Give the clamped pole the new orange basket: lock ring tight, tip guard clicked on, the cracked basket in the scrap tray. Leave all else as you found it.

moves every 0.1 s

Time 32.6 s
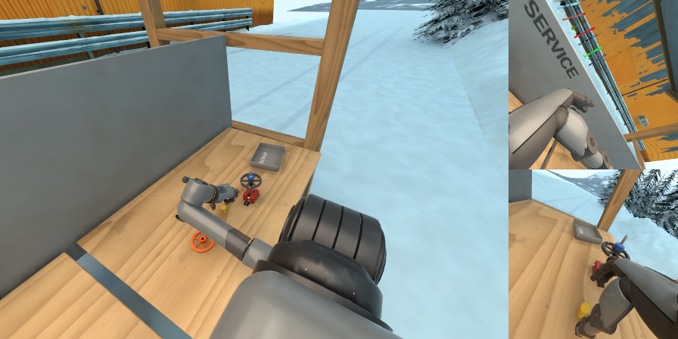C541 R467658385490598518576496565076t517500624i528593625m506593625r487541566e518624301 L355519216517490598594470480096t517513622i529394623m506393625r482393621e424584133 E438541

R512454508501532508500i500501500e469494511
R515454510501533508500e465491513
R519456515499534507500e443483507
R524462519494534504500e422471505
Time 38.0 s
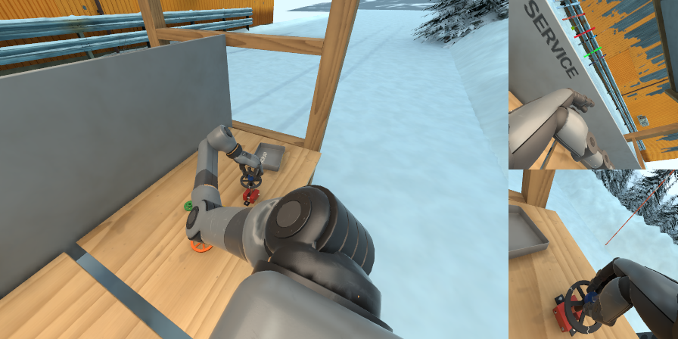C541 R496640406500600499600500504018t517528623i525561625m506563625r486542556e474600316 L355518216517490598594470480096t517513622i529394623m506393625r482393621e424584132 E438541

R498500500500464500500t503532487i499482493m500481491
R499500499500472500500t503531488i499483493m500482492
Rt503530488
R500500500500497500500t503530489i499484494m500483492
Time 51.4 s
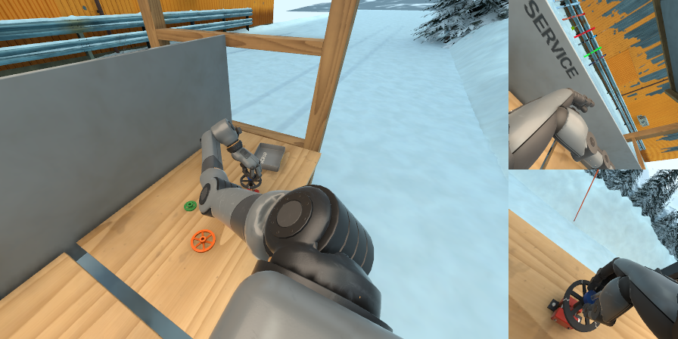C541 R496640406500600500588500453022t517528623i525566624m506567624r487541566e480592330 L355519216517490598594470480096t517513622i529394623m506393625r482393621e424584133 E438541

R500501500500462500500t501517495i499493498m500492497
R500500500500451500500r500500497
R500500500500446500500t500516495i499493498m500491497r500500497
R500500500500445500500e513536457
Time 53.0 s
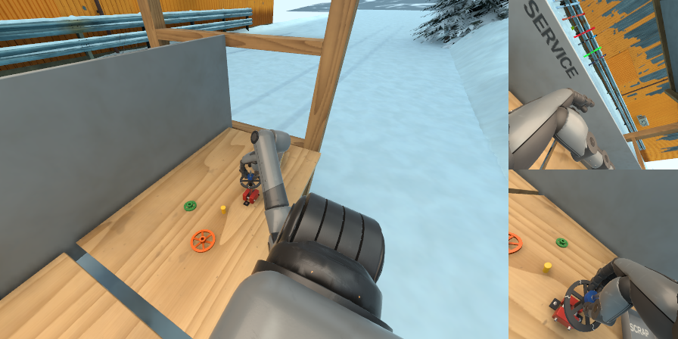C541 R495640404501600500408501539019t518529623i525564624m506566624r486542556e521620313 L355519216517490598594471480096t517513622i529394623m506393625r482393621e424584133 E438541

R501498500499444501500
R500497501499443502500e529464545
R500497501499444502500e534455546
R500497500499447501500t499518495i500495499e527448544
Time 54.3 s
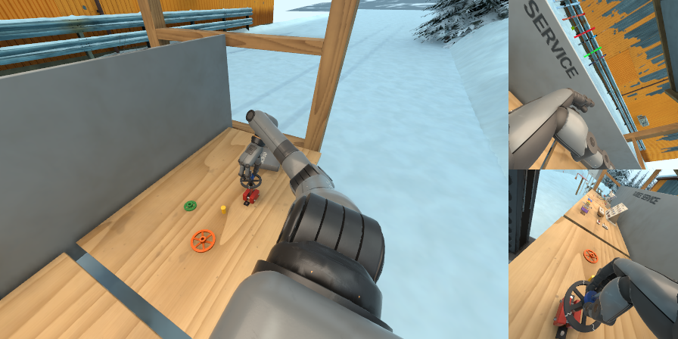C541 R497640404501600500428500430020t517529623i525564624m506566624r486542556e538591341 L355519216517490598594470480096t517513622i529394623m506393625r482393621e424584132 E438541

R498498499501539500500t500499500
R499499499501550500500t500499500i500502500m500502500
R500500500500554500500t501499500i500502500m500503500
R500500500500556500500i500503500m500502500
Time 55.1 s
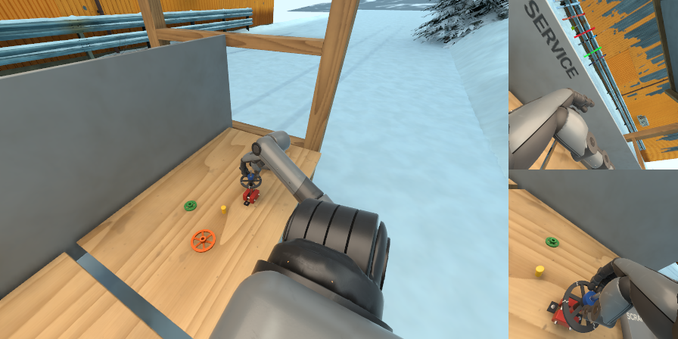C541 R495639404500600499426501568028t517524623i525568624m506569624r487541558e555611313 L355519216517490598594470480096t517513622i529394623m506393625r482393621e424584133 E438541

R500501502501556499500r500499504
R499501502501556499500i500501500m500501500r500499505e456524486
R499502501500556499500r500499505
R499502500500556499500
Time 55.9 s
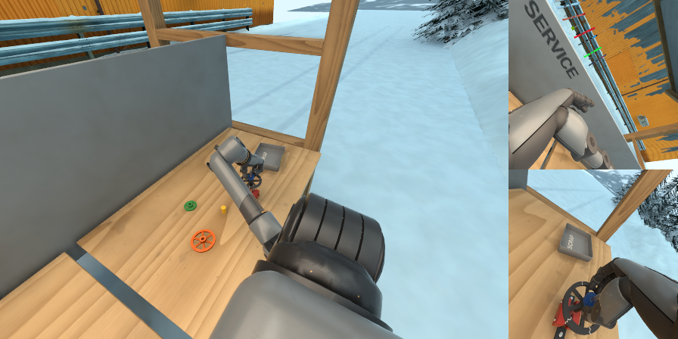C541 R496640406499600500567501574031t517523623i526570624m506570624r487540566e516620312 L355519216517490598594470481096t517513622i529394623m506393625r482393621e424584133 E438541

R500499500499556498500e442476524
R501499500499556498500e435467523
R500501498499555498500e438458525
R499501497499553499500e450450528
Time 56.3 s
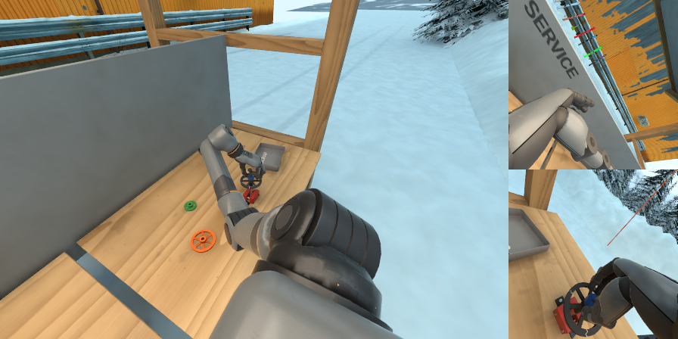C541 R497640406500600501599501489031t517523623i526570624m506570624r487540566e491607323 L355519216517490598594470481096t517513622i529394623m506393625r482393621e424584133 E438541

R498500497499547499500e465448530
R496500497499528499500
hold
Rr500500501
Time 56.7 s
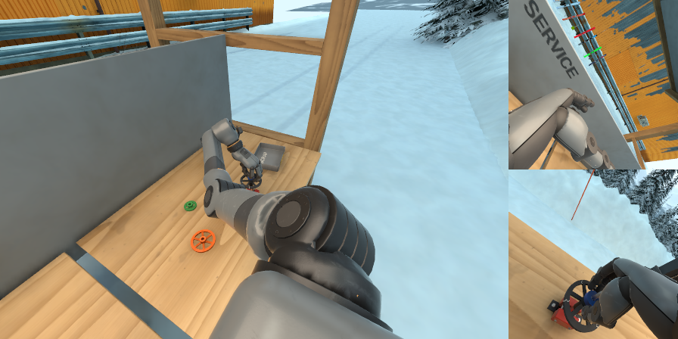C541 R496640406500600500585500447030t517523623i526570624m506570624r487540566e482593330 L355519216517490598594470480096t517513622i529394623m506393625r482393621e424584132 E438541

hold
hold
hold
Rt500505500i500496500m500495500e496497500
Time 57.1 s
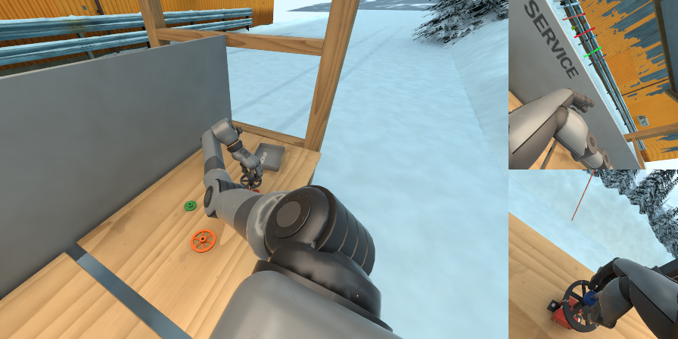C541 R496640406501600500585500447030t517523623i526570624m506570624r487540567e482593331 L355519216517490598593470480096t517513622i529394623m506393625r482393621e424584133 E438541

R500500500500499500500t500510500i499490500m500489500
Rt500502500i500500501m500499500
R500500500500496500500t500507498i500499499m500499498r500500498
R500501500500480500500t501515496i500496498m500496497r500500497e489509483
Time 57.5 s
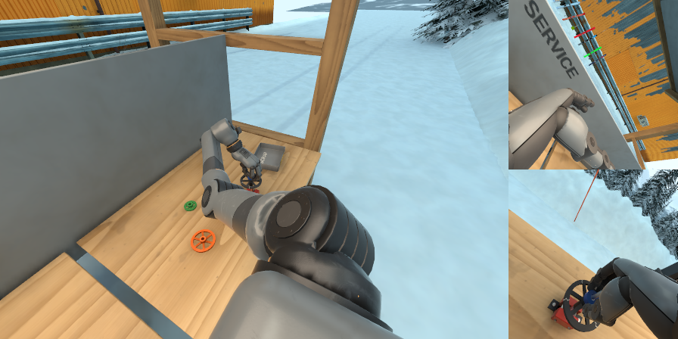C541 R496640406500600500588500453022t517527623i525567624m506566624r487540566e481593330 L355519216517490598594470480096t517513622i529394623m506393625r482393621e424584133 E438541

R500500500500462500500t501517494i499493497m500493497
R500499500500451500500t501516495r500500497
R500500500500446500500t501517495i499491498m500492498r500500497
R500500500500445500500r500500497
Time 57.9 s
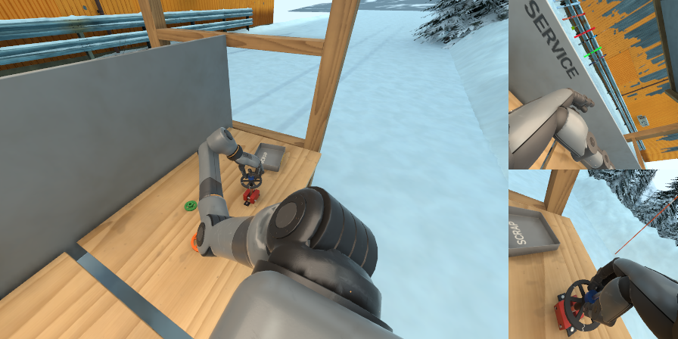C541 R496640406500600500597500525020t517529623i525566624m506566624r487540562e479605314 L355519216517490598593470480096t517513622i529394623m506393625r482393621e424584133 E438541

R500500500500445500500r500500497
R501500500500445500500e524528469
R500500500499444500500i499493498r500501497e533527477
R500500500499444501500
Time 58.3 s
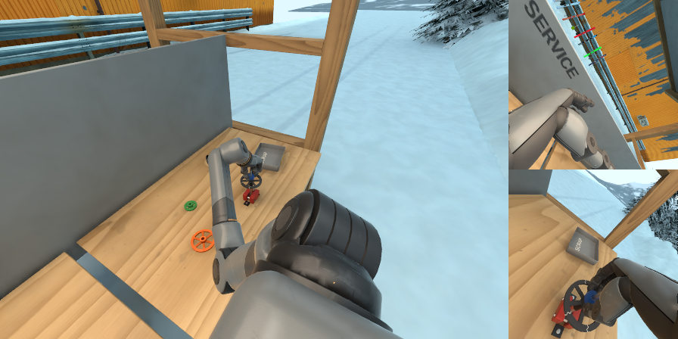C541 R495639405501600500547500588020t517528623i525565624m506565624r487541559e489617300 L355519216518490598593470480096t517513622i529394623m506393625r482393621e424584133 E438541

R500500500499444501500
R501500500500444501500r500501499
R501500500500445501500
R501500500499445501500
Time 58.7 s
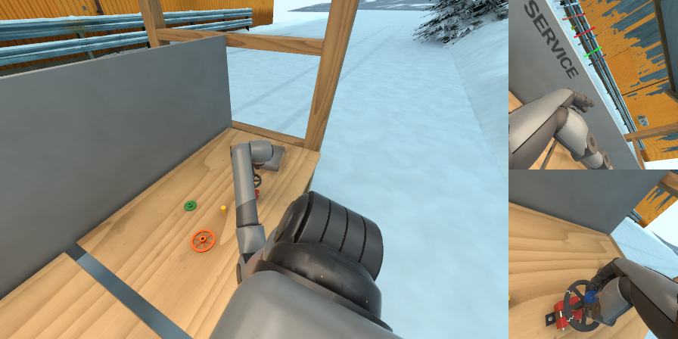C541 R495639405502600501466500594020t517528623i525565624m506565624r487542557e502622300 L355519216518490598593470480096t517513622i529394623m506393625r482393621e424584133 E438541

R501500500499444501500
R501499500499444502500
R501499500498444502500
R501499500498443501500
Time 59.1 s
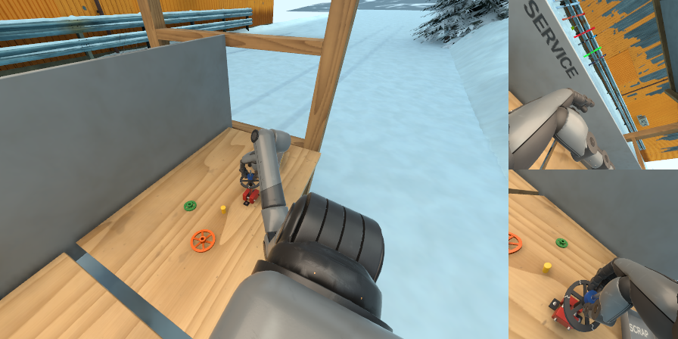C541 R495640404501600501408501538020t517528623i525565624m506565624r487542557e517620313 L355518216517490598594471480096t517513622i529394623m506393625r482393621e423584133 E438541

R501498500499443501500
R500497500499444501500e531466544
R500497500499445501500e538457544
R500497500499447501500e531449543
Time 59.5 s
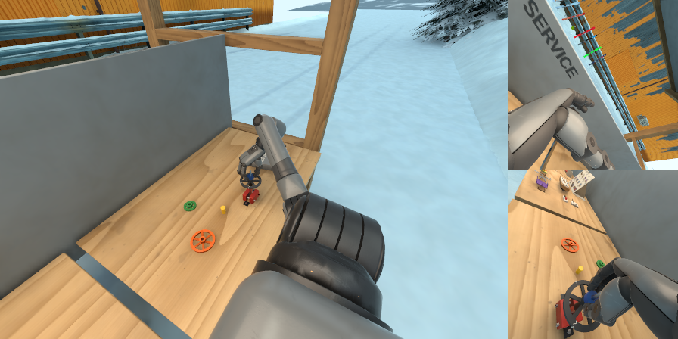C541 R496640404501600500410501457020t517528623i525565624m506564624r487542557e531606331 L355518216517490598594471480096t517513622i529394623m506393625r482393621e423584132 E438541

R501497500499453501500e515450537
R501497500500472501500
Re501489507
hold
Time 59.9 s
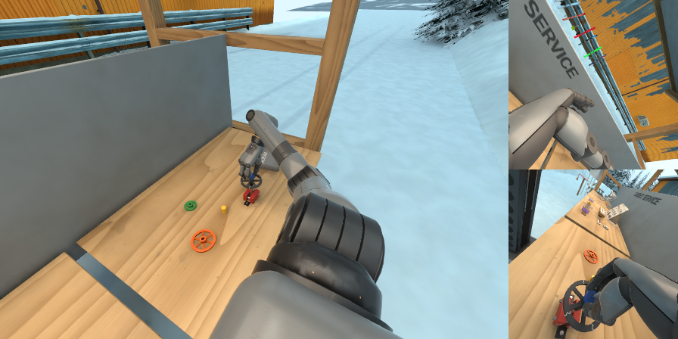C541 R497640404501600500430500429020t517528623i525566624m506565624r487542557e536592341 L355519216517490598593470480096t517513622i529394623m506393625r482393621e424584132 E438541

hold
Rt500513496i500494498m500495498r500501499
R499498499500504500500t500505499i500498499m500498499r500501500e507499499
R499498498500521500500t500499500i500501500m500501500r500499500
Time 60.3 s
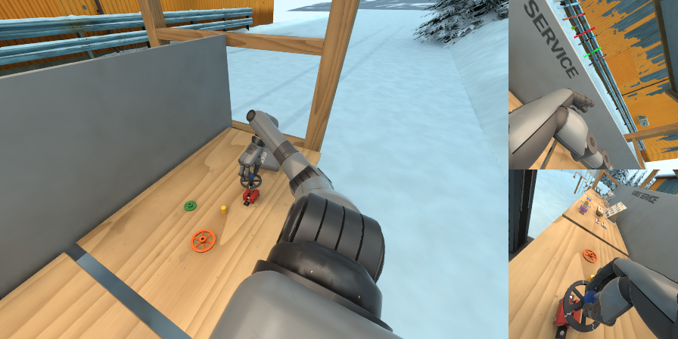C541 R497640404501600500426500433022t517527623i525566624m506565624r486543557e537592341 L355519216517490598593470480096t517513622i529394623m506393625r482393621e424584132 E438541

R499498498500539500500t500499500r500499501
R499499499500550500500t500499500i500502500m500502500
R500500499500554499500t501499500i500503500m500503500
R500500500501556500500i500502500e517532457
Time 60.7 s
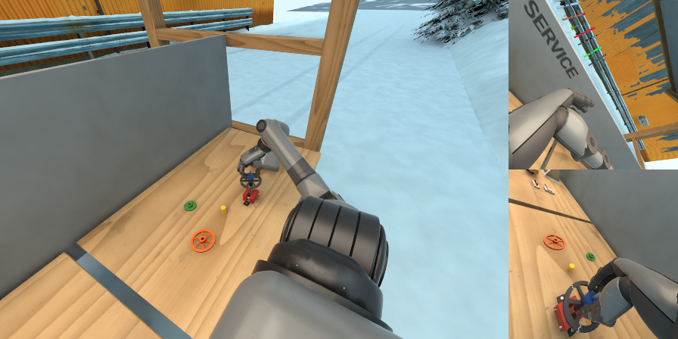C541 R496639404501600499400501501027t517525623i525568624m506568624r487542558e548603328 L355519216517490598594471480096t517513622i529394623m506393625r482393621e423584133 E438541

R499501501501556500500
R499501501500556500500t500499500m500501500r500500501
R499501500500556500500i500501500r500499504e488526466
R499501501501556499500t499499500m500501500r500499505
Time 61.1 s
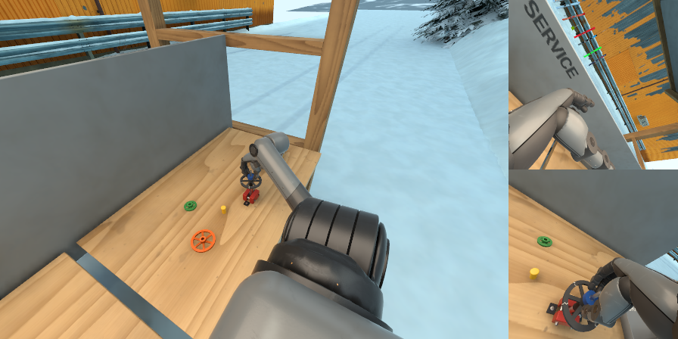C541 R495639405500600499434501575028t518524623i526569624m506569624r487541560e548615312 L355519216517490598594470480096t517513622i529394623m506393625r482393621e424584133 E438541

R498501501501555499500r500499506
R498501501501555499500r500499505
R499502501500556499500
R499502501500556498500r500500502
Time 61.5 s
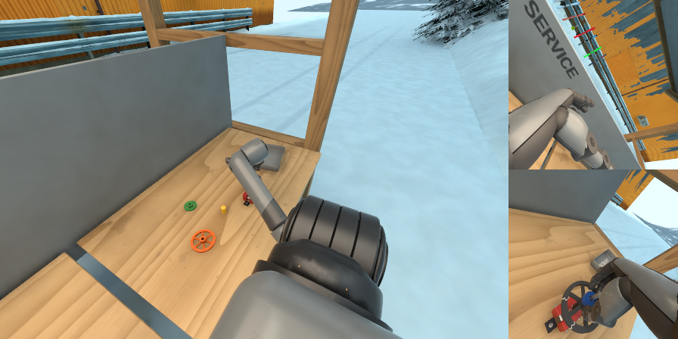C541 R496639405499600500501500600030t517524624i526570624m506570624r487540565e533622305 L355519216517490598594470480096t517513622i529394623m506393625r482393621e424584133 E438541

R499501501500556498500
R499501501500556498500
R499501501499556498500
R499500500499555498500
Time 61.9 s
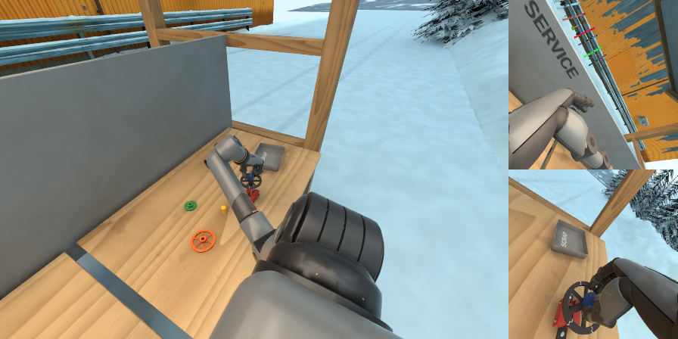C541 R496640406499600500581501558030t517523624i526570624m506570624r487540566e512620311 L355519216517490598594470481096t517513622i529394623m506393625r482393621e424584133 E438541

R500499500500556498500e448475525
R501500500500556498500e440465525
R500500499499555499500e441454527
R499500498499552499500e453447531
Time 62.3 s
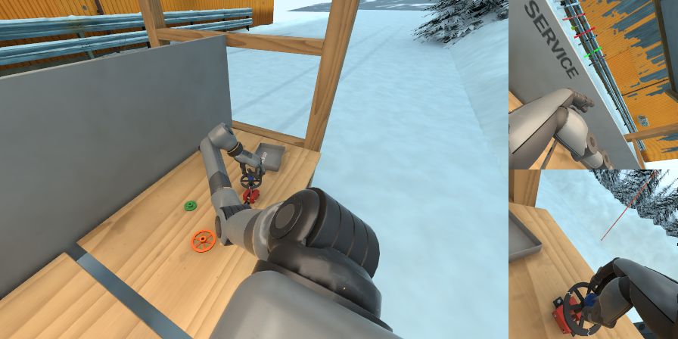C541 R497639406500600501598501479031t516523624i526570624m506570624r487540566e488606322 L355519216517490598594470481096t517513622i529394623m506393625r482393621e424584133 E438541

R498500497499546499500e470448532
R497500498499528499500
hold
R500500499
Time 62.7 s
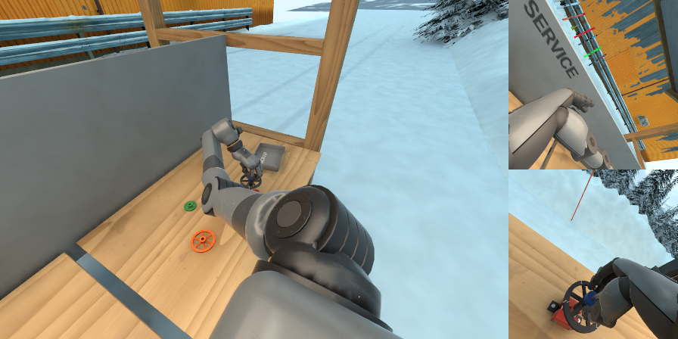C541 R497640406501600500585499447030t517523624i526570624m506570624r487540566e481592331 L355519216517490598594470480096t517513622i529394623m506393625r482393621e424584132 E438541

R499499499500500500500
hold
hold
Rt500503500i500499500m500498500
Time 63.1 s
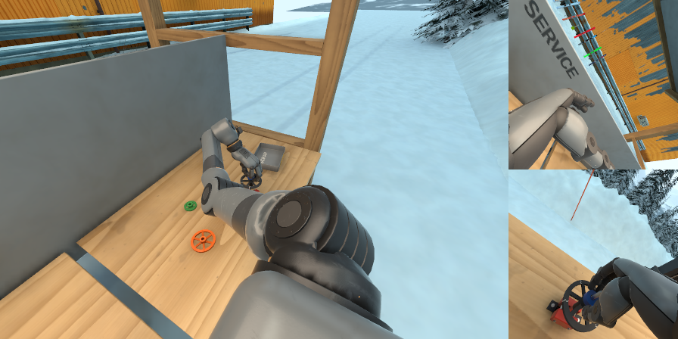C541 R496640406501600500585499447030t517523624i526570624m506570624r487540566e481592331 L355519216517490598593470480096t517513622i529394623m506393625r482393621e424584133 E438541

R501500500500499500500t500508500i499493500m500492500e496498499
Rt500506500i499494501m500495501
R499500500500496500500t501505499i500499500m500499500
R499500500500480501500t501511497i500498499m500497498r500500497e489510482
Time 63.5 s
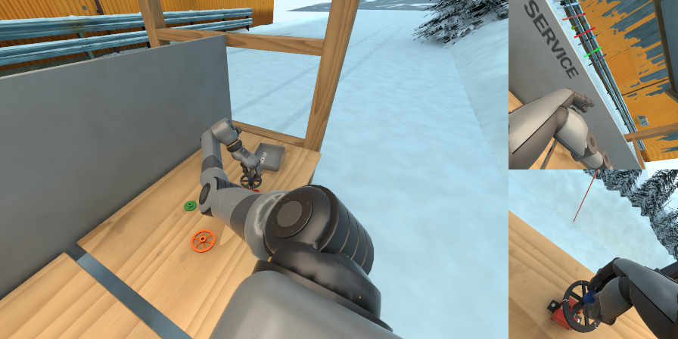C541 R496639406500600500588500453022t517528624i525566625m506567625r487540566e480592330 L355519216517490598594470480096t517513622i529394623m506393625r482393621e424584133 E438541

R500501501500462501500t502518494i500494497m500493496
R500500500500451500500t501516495r500500497
R500500499500446500500t500517495i499492498m500490497r500500497
R500500499500444500500r500500497
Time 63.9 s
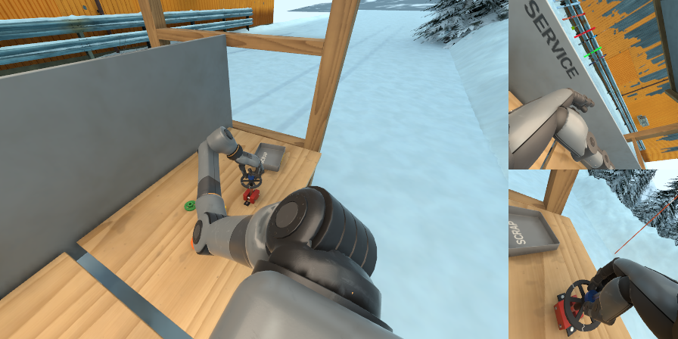C541 R496639406500600499597500525019t518530623i525565624m506566624r487540562e477604314 L355519216517490598593470480096t517513622i529394623m506393625r482393621e424584133 E438541

R500500500500444500500r500500497
R501500500500445500500m500490496r500500497e526530468
R501500500500445501500e546533478
R500500500500444501500i500494498r500501498e547527486
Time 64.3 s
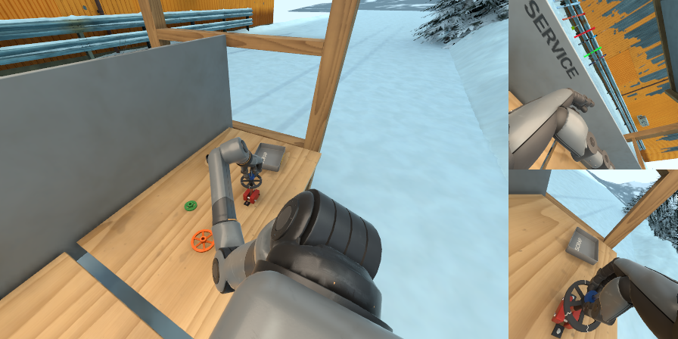C541 R496639405501600500547500588019t518529623i525564624m506565624r487540559e489617300 L355519216518490598593470480096t517513622i529394623m506393625r482393621e424584133 E438541

R500500500500444501500
R501500500500444501500
R501500500499444501500t499518494r500501499
R501499500499444501500
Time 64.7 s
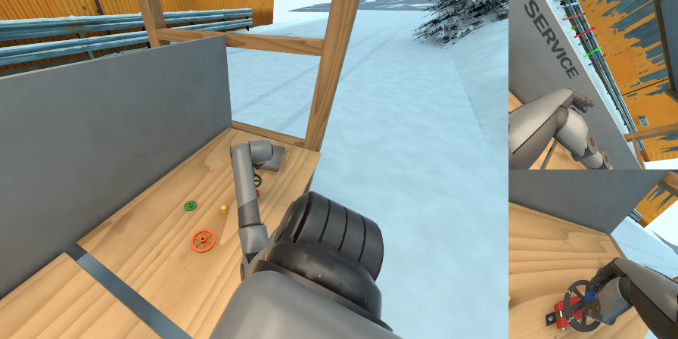C541 R495639405502600500476500597019t518529623i525564624m506565624r487541558e504623300 L355519216518490598593470480096t517513622i529394623m506393625r482393621e424584133 E438541

R501499500499444502500
R501499500499444502500
R501499500499444502500
R501498500499444502500
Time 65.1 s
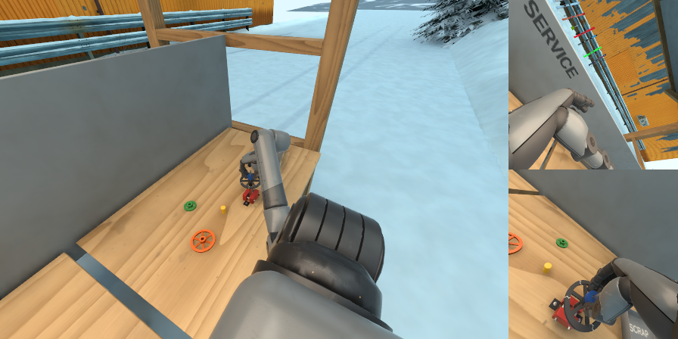C541 R495640404501600501408501538019t517529623i525564624m506566624r487542557e520620313 L355519216517490598594471480096t517513622i529394623m506393625r482393621e423584133 E438541

R501498500499444501500
R500497501499444501500e530465545
R500497501499444501500e536455546
R500497501499446501500e529447545
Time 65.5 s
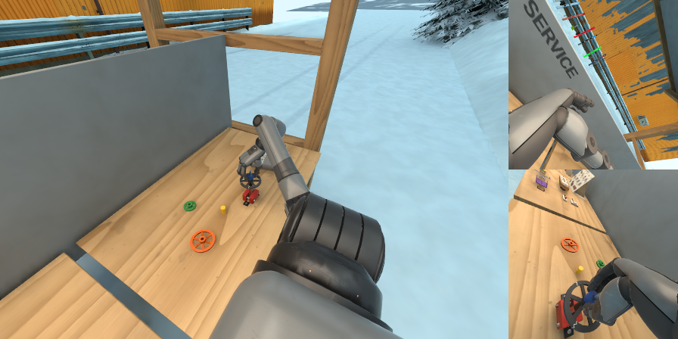C541 R496640404501600501410501457019t517529623i525563624m506565624r487542557e533606331 L355518216517490598594471480096t517513622i529394623m506393625r482393621e423584133 E438541

R500497501499453501500e513448539
R500496501499472501500 L498501499
Re500487509
R500497500 L499501499
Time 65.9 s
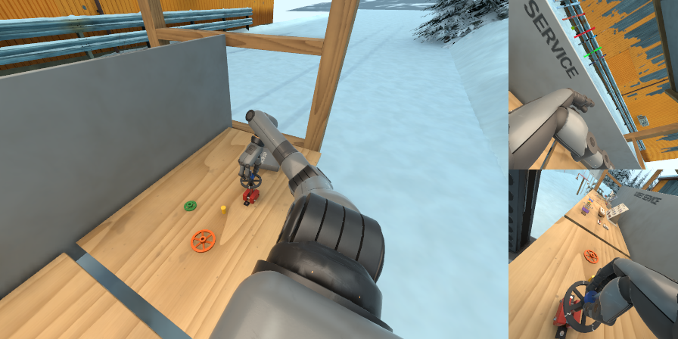C541 R497640404501600500430501429019t517529623i525564624m506565624r487542557e536592341 L355519216517490598594470480096t517513622i529394623m506393625r482393621e424584132 E438541

hold
Rt500514496i500496499m500493497r500501499
R499497500t500505499i500499500m500497499r500501500
R499497500500504500500t500499500i500501500m500501500r500499500e506498499
R499497499500521500500t500499500i500501500r500499501
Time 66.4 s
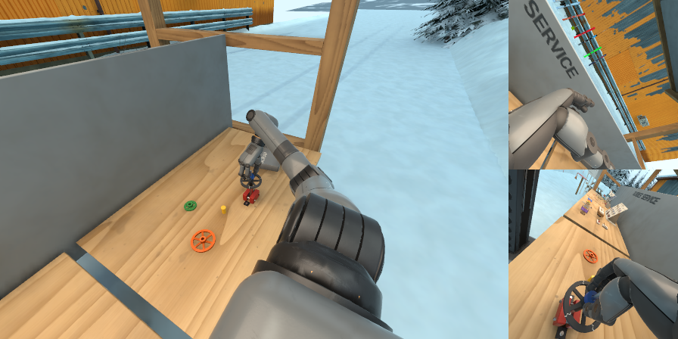C541 R497640404500600500428500430021t517528623i525565624m506566624r486543557e538591341 L355519216517490598594470480096t517513622i529394623m506393625r482393621e424584132 E438541

R499498499500539500500t500499500i500502500m500502500
R500499499500550500500t500499500i500502500m500503500
R500500499500554500500i500502500m500502500
R500500499500556500500t501500499i500501500
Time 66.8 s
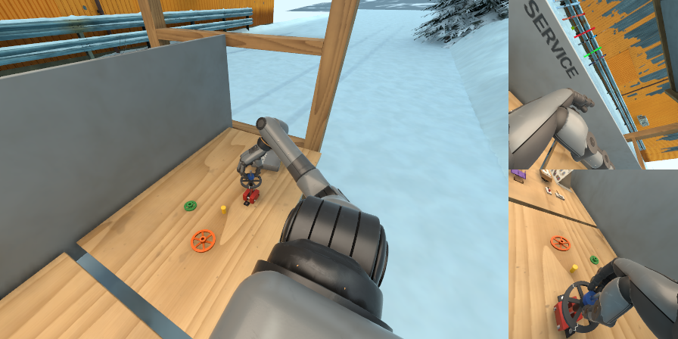C541 R496639404501600500400501491027t517525624i525567624m506569624r487542557e549602328 L355519216518490598594471480096t517513622i529394623m506393625r482393621e424584133 E438541

R499500500500556500500e510529459
R499500501501556499500t500499500i500501500r500499503
R499501502501556499500i500502500m500501500r500499505e490526467
R499501502501556500500r500499505
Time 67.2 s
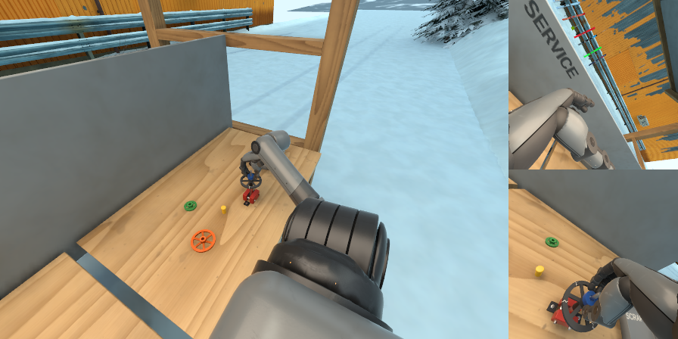C541 R495639405501600499427501568028t517524623i525568624m506569624r487541560e550613312 L355519216517490598594470480096t517513622i529394623m506393625r482393621e424584133 E438541

R499501501501556500500r500499504
R499501501500556499500r500500504
R499501501500556499500t500499500r500500503
R499501501500556498500
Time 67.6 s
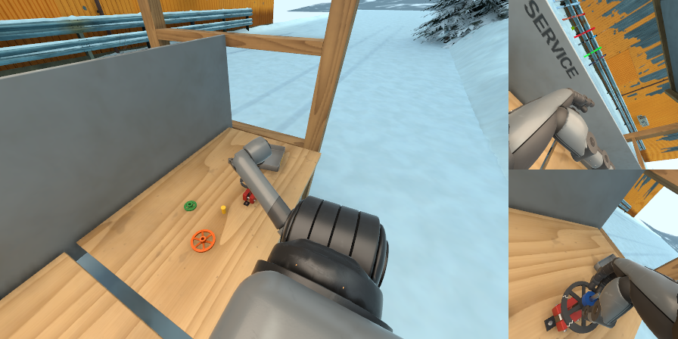C541 R495639405499600500501500600030t517524623i526569624m506570624r487540565e535621306 L355519216517490598594470480096t517513622i529394623m506393625r482393621e424584133 E438541

R499501501500556498500
R499500501500556498500
R500500501500556498500
R500500500499556498500t500501500
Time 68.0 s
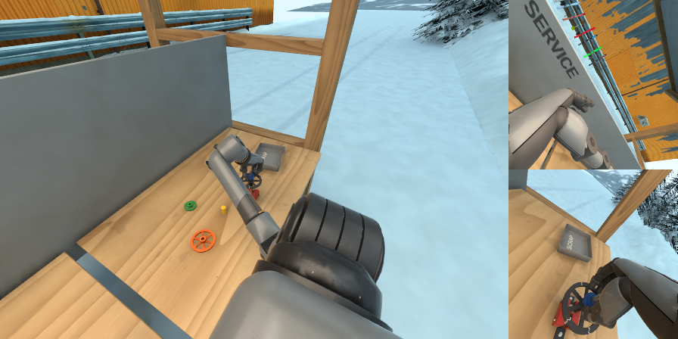C541 R496639406499600500575500566030t517523623i526569624m506570624r487540566e514620312 L355519216517490598594470481096t517513622i529394623m506393625r482393621e424584133 E438541

R501500500499556498500i500501500r500500501e446476524
R502499500500556498500e438466524
R500500499499555499500e439456525
R498500497499553499500e452449529
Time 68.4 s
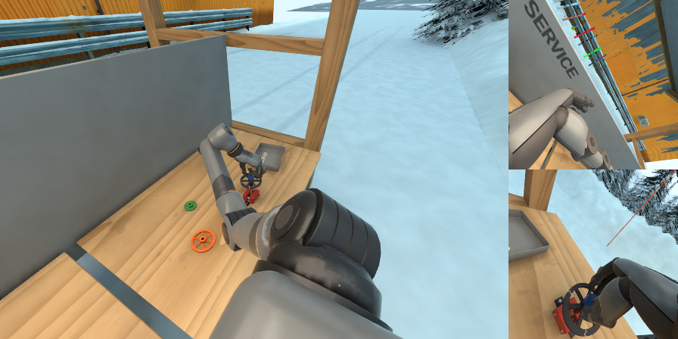C541 R497639406499600501599501489031t517523624i526570624m506570624r487540567e490606322 L355519216517490598594470481096t517513622i529394623m506393625r482393621e424584133 E438541

R498500497499547499500e467448530
R498499498499528499500
R498499499
hold
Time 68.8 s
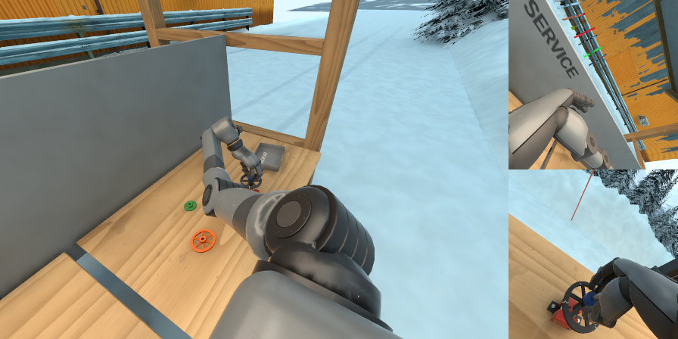C541 R497639406500600500585500447030t517523624i526570624m506570624r487540567e481592330 L355519216517490598594470480096t517513622i529394623m506393625r482393621e424584132 E438541

hold
hold
hold
Rt500506500i500496500m500495500e497497500
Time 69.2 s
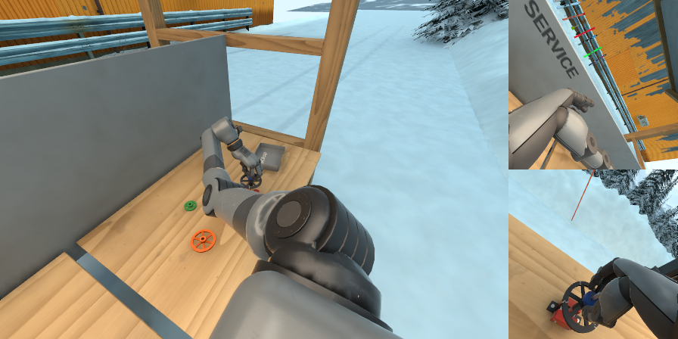C541 R497638406501600500585500447030t517523624i526570624m506570624r487540567e481592331 L355519216517490598593470480096t517513622i529394623m506393625r482393621e424584133 E438541

R500500500500499500500t500511500i499491500m500489500
Ri499490500
R500500499500496500500t501504499i500502500m500501499
R499501500500480501500t501511496i500501499m500498497r500500497e488509483
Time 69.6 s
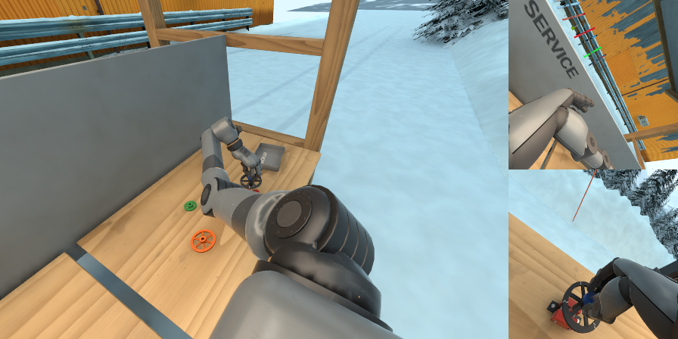C541 R496638406500600500586500450022t517526625i525565625m506565625r487540567e480592330 L355519216517490598594470480096t517513622i529394623m506393625r482393621e424584133 E438541

R499501500500462500500t502519493i500497498m500495496
R500500500500451500500t501517494i500494498r500500497
R501500500500446500500t500517495i499491498m500490497r500500497
R501500500500445500500r500500497
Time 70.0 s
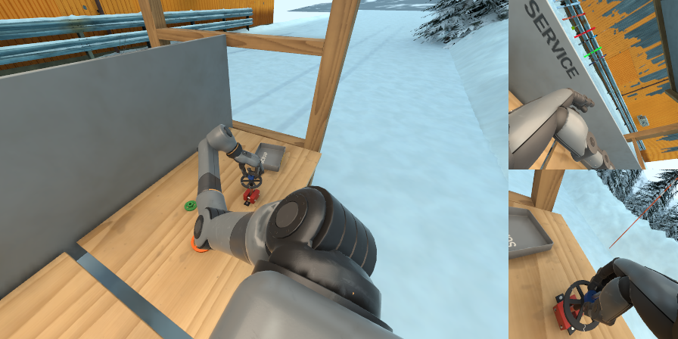C541 R496639406500600500599500515020t518529623i525566624m506566624r487540563e478605314 L355519216517490598593470480096t517513622i529394623m506393625r482393621e424584133 E438541

R500500500500444500500r500500497
R501500500500444500500t500518495m500491497r500500497e523528468
R501500500500445500500e536529477
R500500499500445501500t501519494i500494498m500492497r500501497
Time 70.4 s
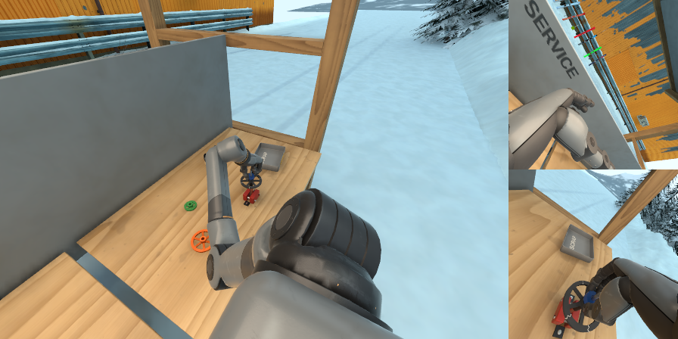C541 R495638406501600500564500577020t517528623i525565624m506565624r487541560e488617300 L355519216517490598593470480096t517513622i529394623m506393625r482393621e424584133 E438541

R500500499499444501500e534516493
R501501500499444501500
R501500500500444501500r500501499
R501500500500444502500
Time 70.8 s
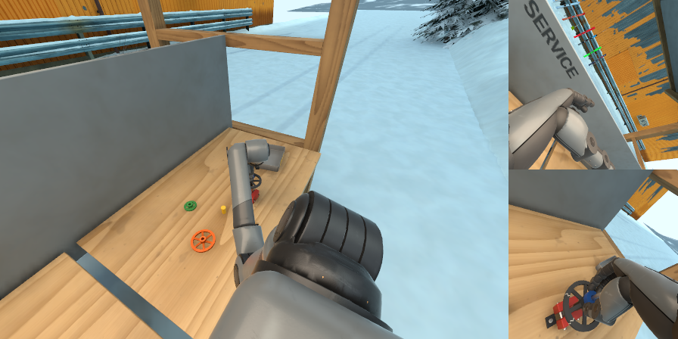C541 R495639405502600500476500597020t517529623i525565624m506565624r487542557e502623300 L355519216518490598594470480096t517513622i529394623m506393625r482393621e424584133 E438541

R501500500499444502500
R501499500499444501500
R501499500499444501500e530486539
R501499500498444501500
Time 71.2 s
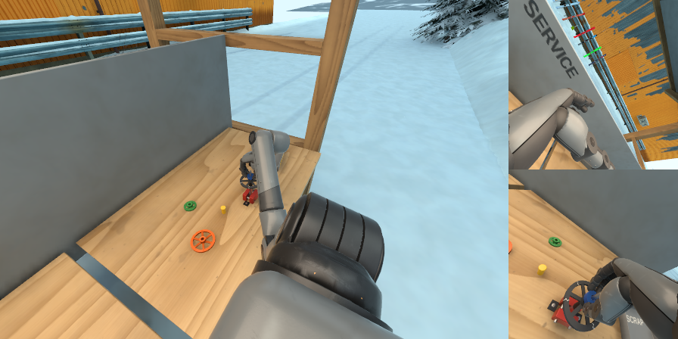C541 R495639404502600501412501548020t517529623i525565624m506565624r486542557e517620313 L355519216517490598594471480096t517513622i529394623m506393625r482393621e424584133 E438541

R500498500499444501500e529473544 L499500500
R500498501499444501500e540465544
R500498501499444501500e542455545
R500498501499446501500e531448544
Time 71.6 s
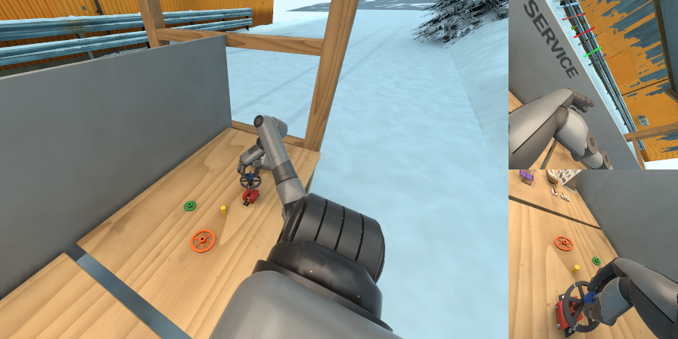C541 R496639404501600501403502476020t516528623i525564624m506565624r486542557e533606331 L355519216517490598594471480096t517513622i529394623m506393625r482393621e423584133 E438541

R500497501498453501500e514448538 L498501499
R500495500499472501500e506465524
R500493500e504485509
R500494499e503496502 L500500499
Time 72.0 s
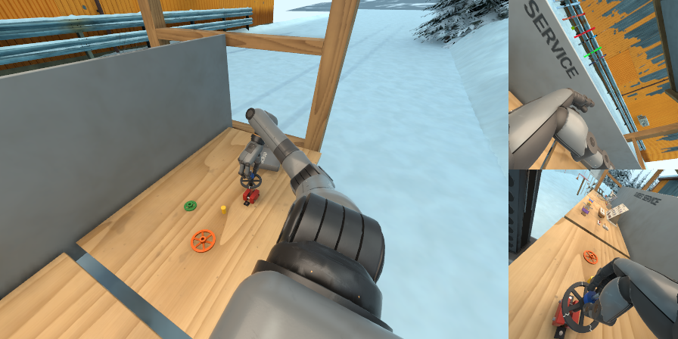C541 R497638404501600500430501428020t516528623i525565624m506565624r486542557e538591341 L355519215517490598593470480096t517513622i529394623m506393625r482393621e424584132 E438541

Re501499501
hold
hold
R499493500500503500500
